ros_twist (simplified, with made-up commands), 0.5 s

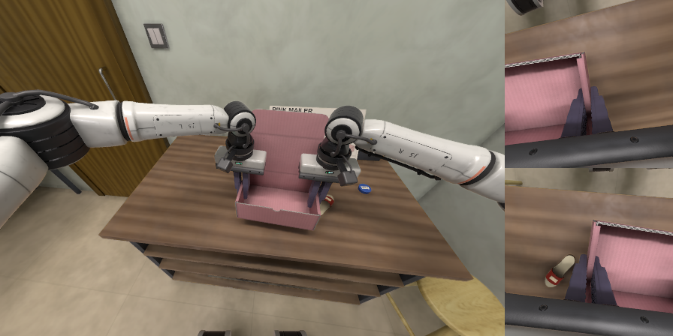R 453 -184 783, 0 -2 -100, 18 98 -2, 8. L 494 31 776, 0 0 -100, 19 98 0, 8. Base. Head 0 43. Camera 153 0 1206, 73 0 -68, 0 -100 0

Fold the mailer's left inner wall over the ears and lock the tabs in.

right_twist: {linear: {x: 0.000, y: 0.000, z: 0.000}, angular: {x: 0.00, y: 0.00, z: 0.00}}
right_gripper: {position: 0.007}
left_twist: {linear: {x: 0.000, y: 0.000, z: 0.000}, angular: {x: 0.00, y: 0.00, z: 0.00}}
left_gripper: {position: 0.007}
cmd_vel: {linear: {x: 0.000, y: 0.000}, angular: {z: 0.381}}
head: {pan: 0.00, tilt: 0.00}
